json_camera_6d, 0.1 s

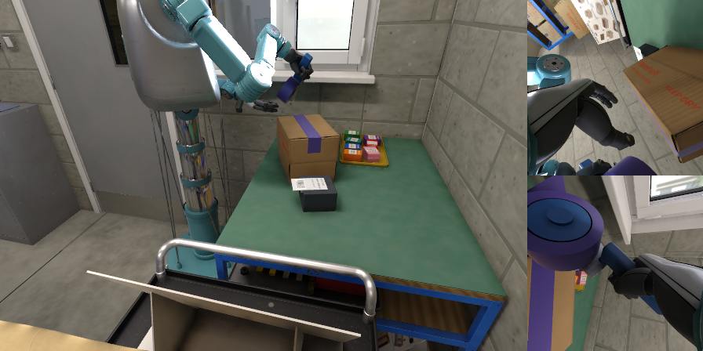R 178 -373 1134, 47 88 -1, 73 -38 57, 0, tips 33 75 98, 21 38 87, 5 36 68. L 43 -280 1169, 98 18 6, 2 -42 90, 70, tips 15 -4 124, 21 -89 125, 4 -90 125. Base. Camera 1409, -3 -87 -49
{"right": {"position": [0.178, -0.373, 1.134], "rotation": [-0.498, 0.277, 0.822, 0.731, -0.376, 0.570], "gripper": 0.000, "thumb": [0.033, 0.075, 0.098], "index": [0.021, 0.038, 0.087], "middle": [0.005, 0.036, 0.068]}, "left": {"position": [0.043, -0.280, 1.169], "rotation": [-0.187, 0.887, 0.422, 0.024, -0.425, 0.905], "gripper": 0.070, "thumb": [0.015, -0.004, 0.124], "index": [0.021, -0.089, 0.125], "middle": [0.004, -0.090, 0.125]}, "base": [0.000, 0.000, 0.000]}

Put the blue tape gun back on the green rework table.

{"right": {"position": [0.173, -0.353, 1.122], "rotation": [-0.446, 0.131, 0.886, 0.814, -0.352, 0.462], "gripper": 0.000, "thumb": [0.026, 0.090, 0.081], "index": [0.020, 0.031, 0.081], "middle": [0.005, 0.039, 0.065]}, "left": {"position": [0.043, -0.280, 1.169], "rotation": [-0.188, 0.887, 0.422, 0.025, -0.425, 0.905], "gripper": 0.070, "thumb": [0.015, -0.004, 0.124], "index": [0.022, -0.088, 0.126], "middle": [0.004, -0.090, 0.125]}, "base": [0.000, 0.000, 0.000]}
